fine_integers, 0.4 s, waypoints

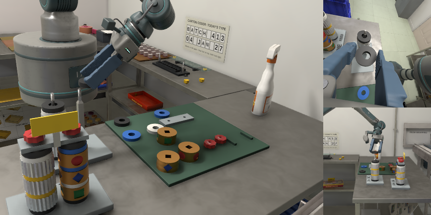R 518 -312 226, -50 -55 -67, -78 62 7, 52. Camera 1083 -844 477, -48 78 -41, 83 55 7
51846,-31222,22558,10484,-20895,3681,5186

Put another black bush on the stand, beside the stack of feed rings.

50781,-33910,22719,10439,-20913,3753,3877
